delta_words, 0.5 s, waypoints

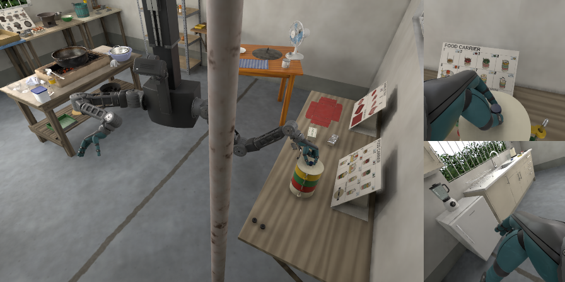R -662 922 943, -4 55 -83, -98 12 13, 96, tips 15 -12 123, 21 106 124, 4 106 125, -13 107 122. L 539 994 939, 4 79 -62, -100 6 2, 8, tips 16 -31 124, 16 -63 125, 7 -45 63, -10 -43 56. Base. Camera 1219, 0 66 75, 100 1 0

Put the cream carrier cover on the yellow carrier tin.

R right 0 L right 0 open 16t500512500i500489500m500501507r500503506 B500500500
